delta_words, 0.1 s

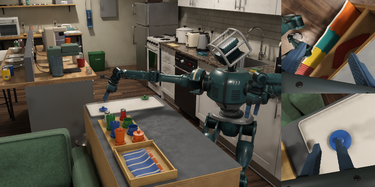R -266 710 1973, -49 87 -6, -11 1 99, 28. L 582 647 1504, -12 99 0, -75 -9 -65, 80. Base. Camera 811, -1 32 95, 100 2 0

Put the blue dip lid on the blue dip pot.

R left 8 down 14 away 11 tipaway 1 cw 2 tipright 5 open 7 L right 0 B500500500
